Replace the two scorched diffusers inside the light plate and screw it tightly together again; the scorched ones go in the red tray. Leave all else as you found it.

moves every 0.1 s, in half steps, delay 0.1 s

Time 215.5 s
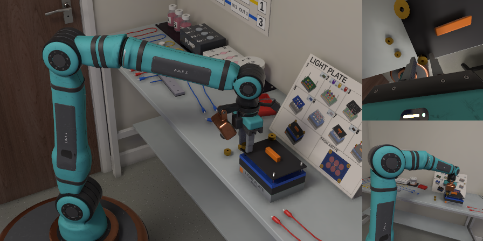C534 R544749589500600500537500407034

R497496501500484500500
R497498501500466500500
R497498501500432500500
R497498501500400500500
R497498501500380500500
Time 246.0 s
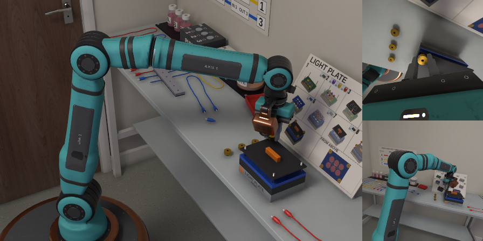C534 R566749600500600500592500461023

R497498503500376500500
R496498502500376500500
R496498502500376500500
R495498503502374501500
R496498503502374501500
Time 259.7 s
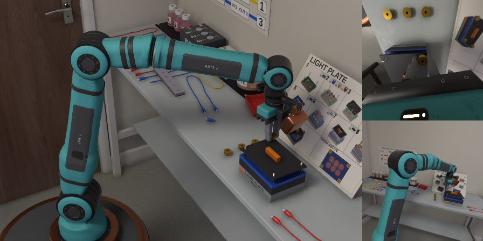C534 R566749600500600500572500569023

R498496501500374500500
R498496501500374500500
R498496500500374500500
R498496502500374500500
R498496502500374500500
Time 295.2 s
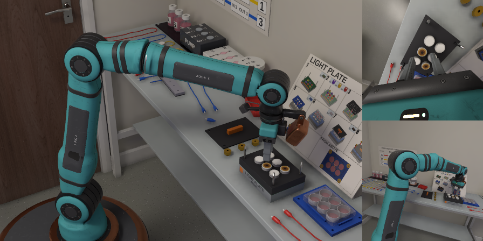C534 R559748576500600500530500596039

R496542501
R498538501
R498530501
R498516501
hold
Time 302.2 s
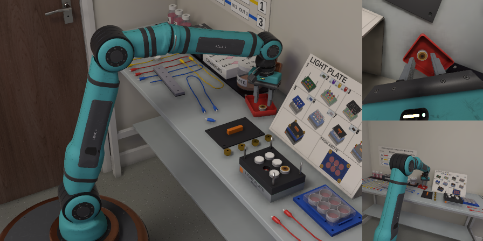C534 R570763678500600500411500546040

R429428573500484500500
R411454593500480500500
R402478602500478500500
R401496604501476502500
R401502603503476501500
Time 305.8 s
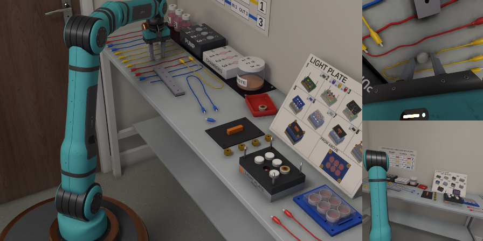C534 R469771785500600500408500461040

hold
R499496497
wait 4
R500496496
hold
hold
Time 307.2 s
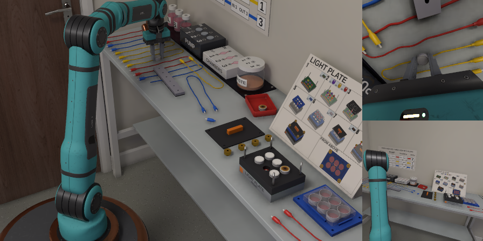C534 R469772785500600500408500461028

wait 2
R499486497
R500470494
R506446481
R516432461500498500500
R529436430
R541454404500502500500
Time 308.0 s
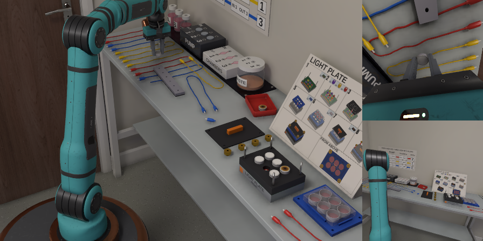C534 R470764782500600500408500461028

R546472387500504500500
R548482381498506499500
R549488382498506499500
R550488382498508499500
R551488382498508499500
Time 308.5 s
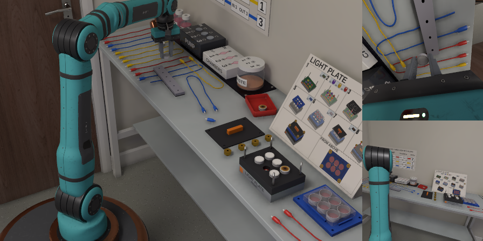C534 R481758758499600500407500463028

R549488382499508497500
R549488382499510497500
R548488381500510500500
R550488382500512500500
R550488381498512499500
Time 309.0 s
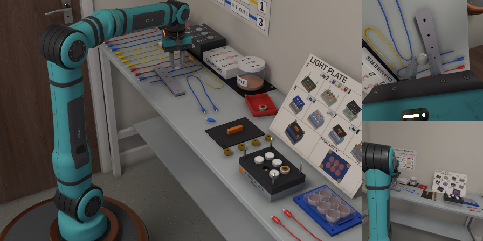C534 R492755731500600500405500470028

R549488381499514498500
R551488381498514499500
R550488382498514500500
R551488382498514500500
R550486382498516498500
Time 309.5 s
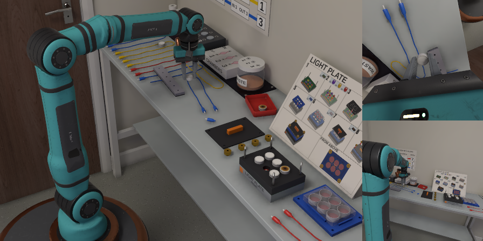C534 R504753704499600501402499480028

R551488381498516498500
R550488382498516500500
R551488383498516500500
R550488382498518500500
R551490381498518498500
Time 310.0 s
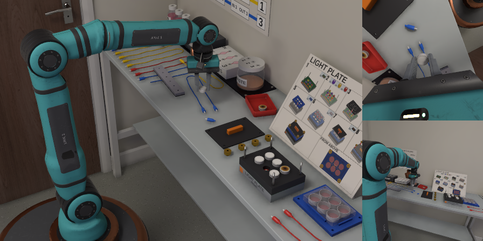C534 R515750677499600501400499493028

R551490382498516498500
R551488383498516498500
R551488383498516500500
R550488382498516500500
R551488383498516500500
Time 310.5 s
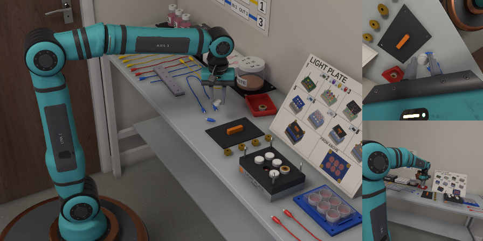C534 R527748650500600501400500506028

R550488381496516498500
R551488381496514498500
R550490382498514498500
R550488382498512500500
R550490383498512500500
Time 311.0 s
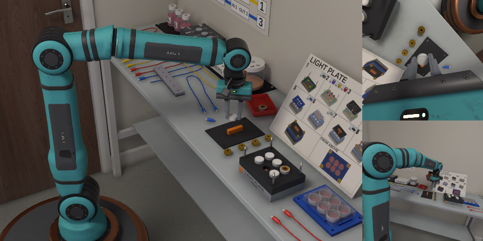C534 R539746623500600501402500518028

R551488383498510500500
R552490384498510498500
R552490382498510499500
R550494384498510499500
R548508387498508501500
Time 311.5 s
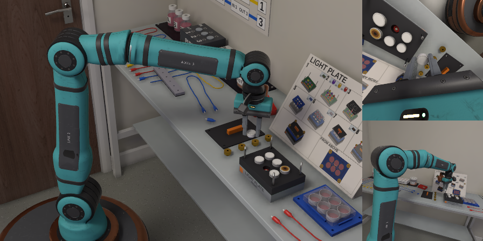C534 R551744596500600500404500527028

R543526400
R531542430
R515544462
R504530486
hold
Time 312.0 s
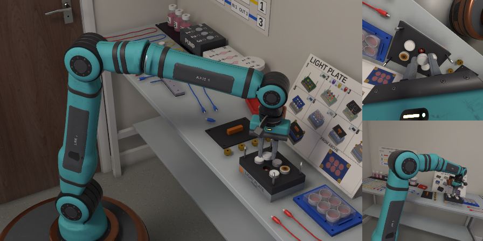C534 R559750576499600500405499530028

hold
hold
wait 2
R497498503
R497498505
hold
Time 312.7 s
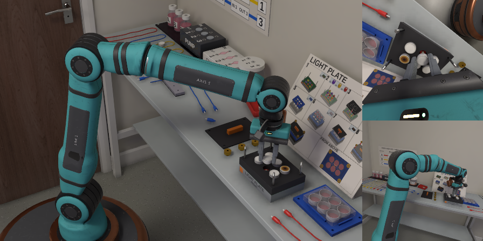C534 R559752576500600500405500530028

hold
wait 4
R497512499
R497526499
R497530499
R496522501501500497500
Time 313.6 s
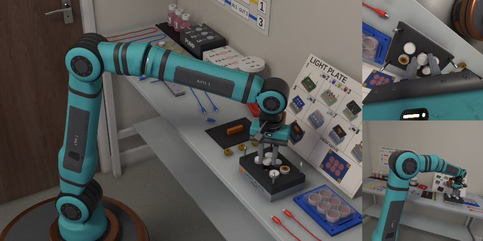C534 R559754576500600500405500530028

R496516501
R496514501
R498508501
hold
hold
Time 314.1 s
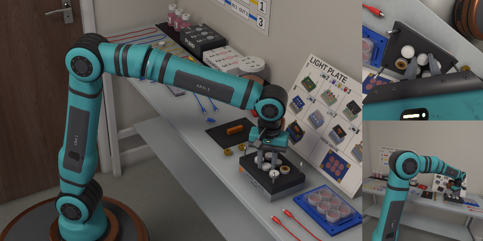C534 R559759576500600500405500530028

R498500501500500500510
hold
hold
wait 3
R498476501
R502456499
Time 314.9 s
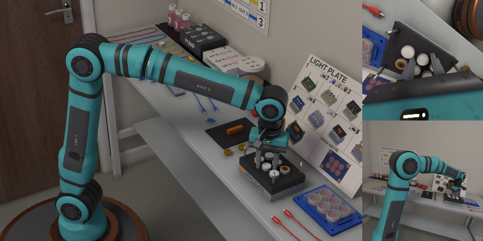C534 R559759576500600500405500530038

R527442492
R554448485
R569472480
R564492482498498501500
R539500490
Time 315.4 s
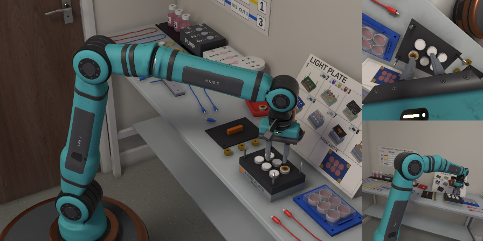C534 R566750574500600500405500530038

hold
hold
hold
hold
R498510501
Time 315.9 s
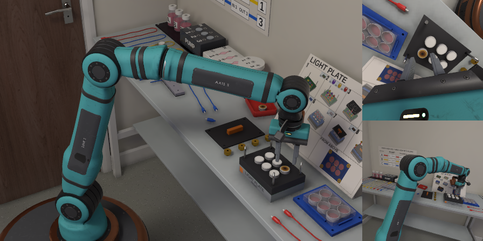C534 R573750572500600500404500529038

R496520499502502499500
R496530499
R498532499
R498530501
R498526501
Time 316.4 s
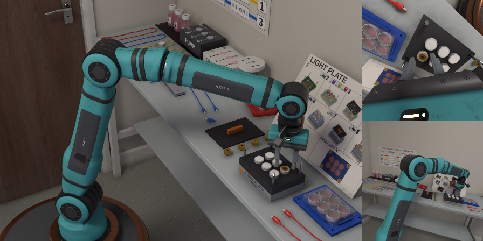C534 R572755572500600501405500530038

R496514501
hold
hold
hold
R499496503500500500462
hold
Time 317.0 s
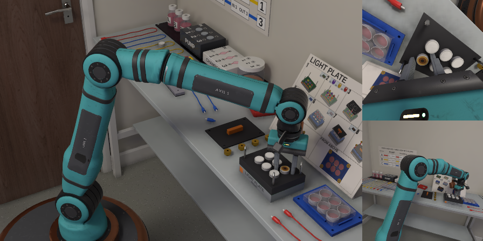C534 R572759572500600500405500530038

hold
hold
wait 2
R498486501
R498474501
R498460501
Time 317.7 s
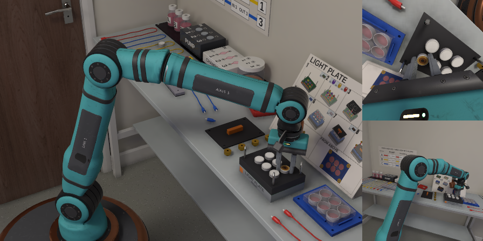C534 R573758572500600500405500530028

R497452503498504501500
R496434514498530501500
R496422533498558501500
R495424566499578498500
R494444598499584498500
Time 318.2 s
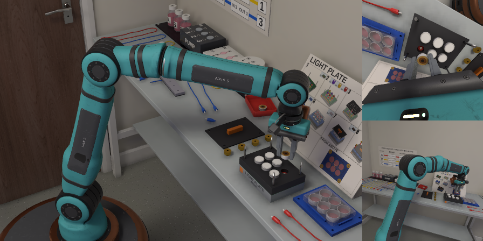C534 R572745575500600500414500551028

R492470618500586500500
R493490626500588500500
R494502627501588498500
R493504627501586498500
R492504627501586498500
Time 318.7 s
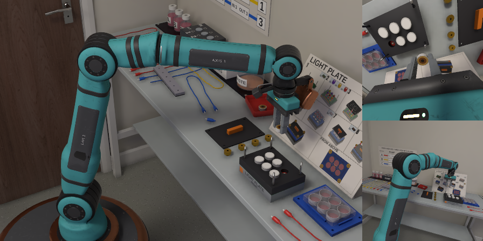C534 R571740602500600499468501595028

R493506626502586501500
R492506626502586500500
R494506626502586500500
R493506627500586498500
R492506628500586500500
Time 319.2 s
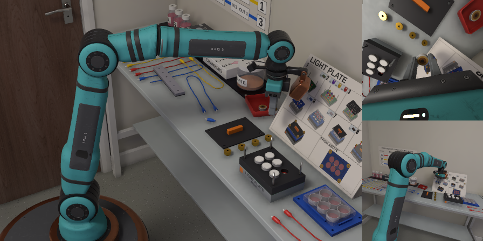C534 R570742631499600500535501594028

R492506627502586499500
R493506626502586499500
R492506626502586499500
R492506627500586500500
R494512625502586501500
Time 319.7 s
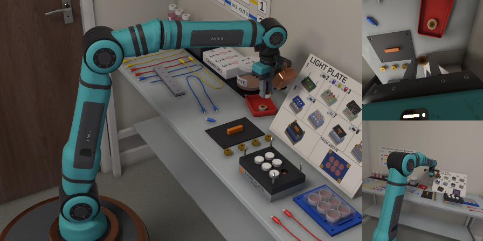C534 R569744661500600499587500549028

R493522621502588501500
R495544610502588501500
R495560594502588500500
R497566562502574500500
R498558532502558500500
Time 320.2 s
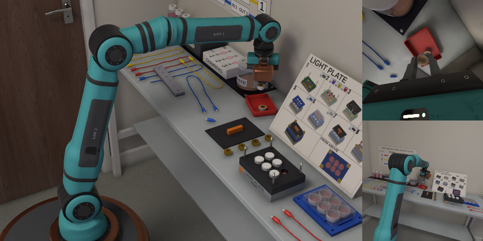C534 R568753687500600500598500481028

R498534507500532500500
R498512501500514500500
hold
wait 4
R498498496
hold
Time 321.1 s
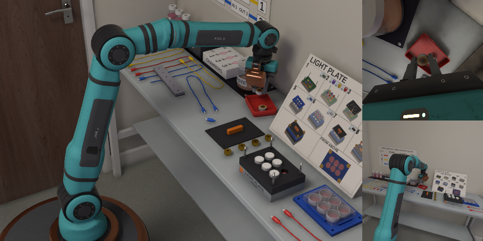C534 R568760689499600500593501462028

hold
R497496499
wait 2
R497514499
R497532499
R498542501
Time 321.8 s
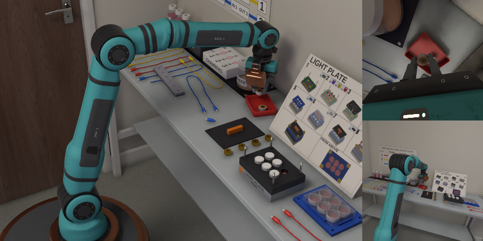C534 R568760689499600500593501462028

R500540500
R497536499
R497532499
R497518499
hold
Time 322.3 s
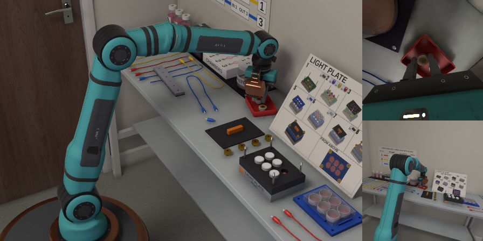C534 R568770689499600500593501462028

hold
hold
R500498500499500498510
R500498500499500498509
hold
R497498499
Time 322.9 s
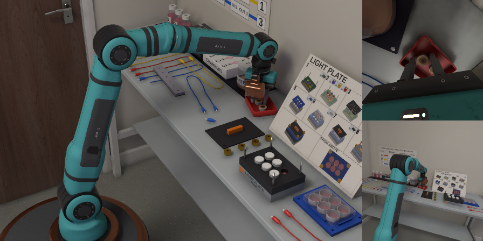C534 R568771689500600500593500462038

hold
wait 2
R497470499502500499503
R496442502
R480418510500498500500
R460418523500496500500
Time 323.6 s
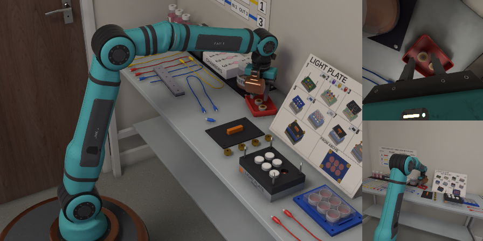C534 R568765689500600500593500462040

R426434541500490500500
R398458558500486500500
R381482569501482502500
R376496575501480502500
R378500578501478502500
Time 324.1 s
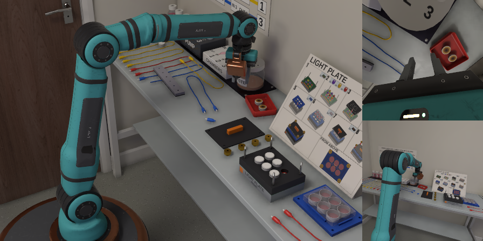C534 R548754701500600500596500471040

R380502582500476500500
R383502586500476500500
R385502588502476502500
R389502593502476502500
R393502598502474502500
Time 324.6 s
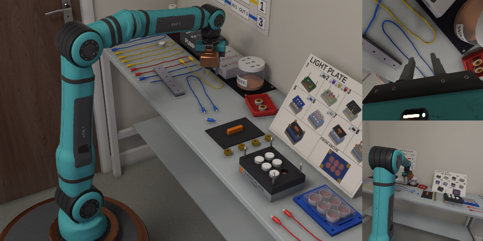C534 R521755720500600500599500490040

R398502605500474500500
R404504610500474502500
R412504614502476502500
R419502619502476502500
R426502624502478500500
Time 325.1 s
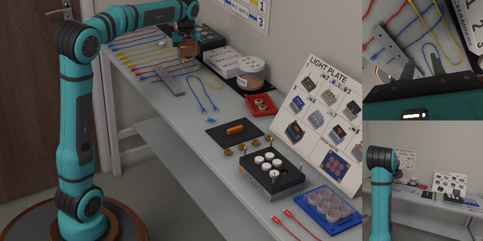C534 R499756745500600500600500510040

R432504629502478500500
R439502630502480500500
R444502632502482502500
R449502636502484502500
R453504637502484500500
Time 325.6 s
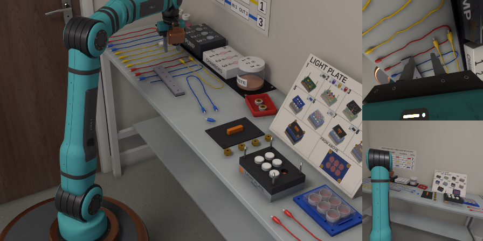C534 R484757775500600499597500526040

R457502638502486501500
R462502637502488501500
R465506636502490501500
R470512627502490501500
R477518596502492501500
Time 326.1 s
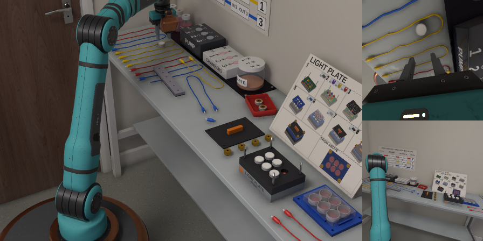C534 R475758807500600499593500536040

R487522561
R493514527
R496506509
hold
hold
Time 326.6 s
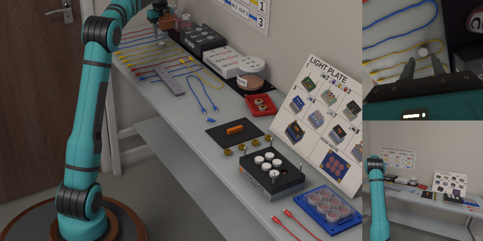C534 R472762819500600500592500538040

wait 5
R500514500
R502530501
R502540501
R500536500
R498528499
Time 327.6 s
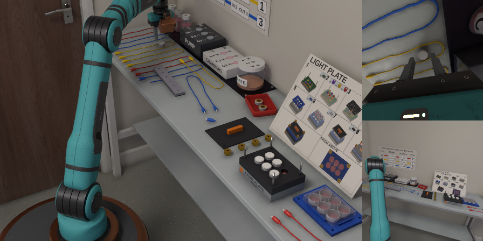C534 R473766819500600500592500538040

R499522497
R499512497
hold
hold
hold
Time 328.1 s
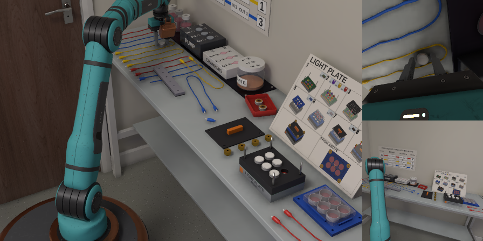C534 R473772819500600500592500538040

R501496498500500500460
hold
hold
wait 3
R499486497
R500470496500498500500
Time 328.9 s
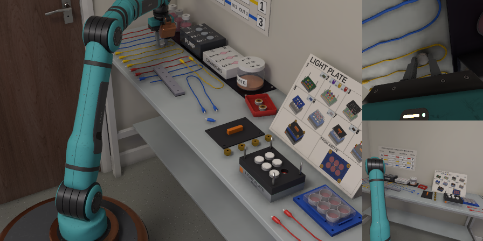C534 R473772819500600500592500538028

R507446479500492500500
R515430459500486500500
R528434425500482500500
R537452400501480498500
R545474384500480500500
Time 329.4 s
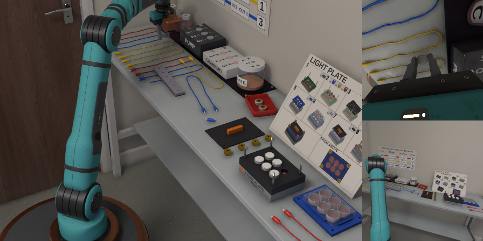C534 R476760810500600500589500546028

R545482379500482500500
R547486377500484500500
R546486378498484499500
R547486378498484499500
R548486380498484499500
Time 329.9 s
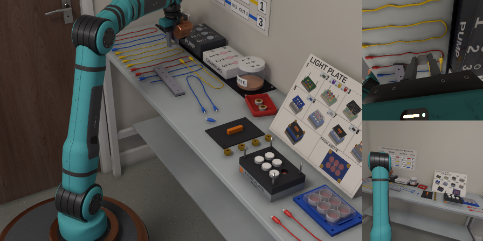C534 R487757783499600500581500559028

R548486379498484499500
R547484379500486497500
R547486378501486498500
R547486379500488500500
R548486379499488499500
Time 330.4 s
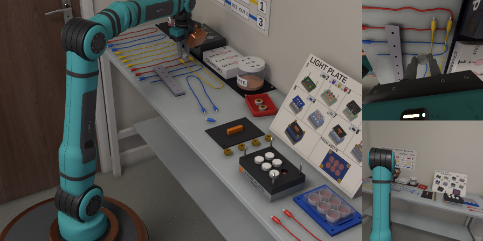C534 R497754758500600501574500567028

R548486380499490499500
R547486378499490499500
R546486379499490499500
R547486378499490499500
R547486380499492499500
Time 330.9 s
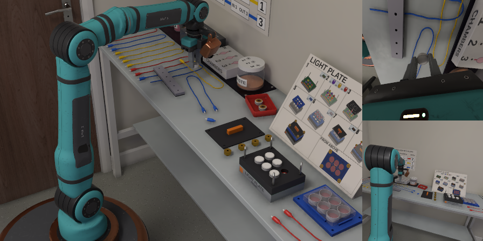C534 R509752730500600501568500573028

R547486378499492501500
R548488379497492500500
R548486378499494498500
R547488378499494498500
R549486379499494498500
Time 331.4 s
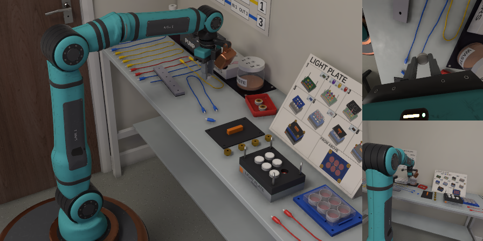C534 R521749699500600501563500578028

R550486379499494498500
R548486379499494498500
R547488379
R548488380497496500500
R549486380497496500500
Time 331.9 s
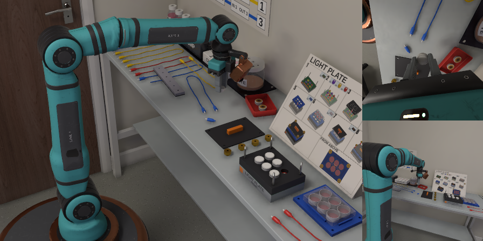C534 R532747672500600501559499581028

R549486380497494500500
R549486379499494498500
R548488379499494498500
R549488380499494498500
R549486379497494499500
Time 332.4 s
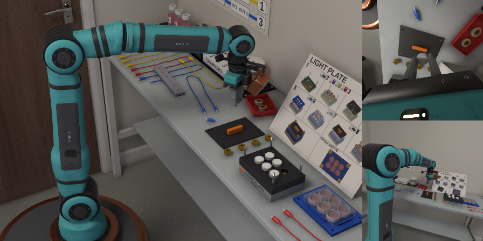C534 R543745644500600501555499584028

R548486380498492501500
R547488380498492501500
R549488381499492498500
R549486380499492498500
R548486380499490498500
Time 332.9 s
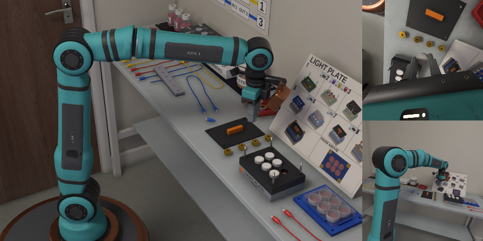C534 R554742616500600501550499587028

R550486380497490499500
R549488380497488499500
R548492380498488501500
R547502383500486500500
R544524391499486498500
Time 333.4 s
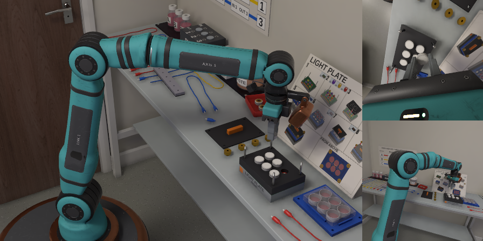C534 R565740591500600501542500591028

R537542405497486499500
R524536438497490499500
hold
hold
R497496503
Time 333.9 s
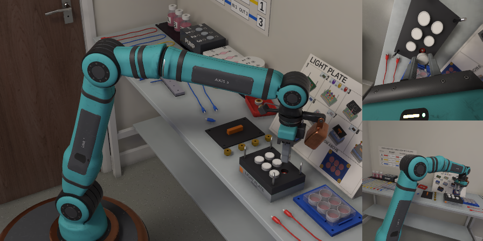C534 R572747572500600500534500594028

hold
hold
hold
R497496503
hold
hold
